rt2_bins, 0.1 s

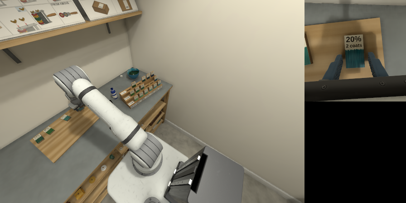R 777 9 870, 40 4 -91, 10 -100 0, 52. Base. Camera -32 86 1574, 37 -53 -76, -82 -57 0

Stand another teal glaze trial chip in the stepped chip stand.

0 128 128 127 128 128 128 134 128 128 128
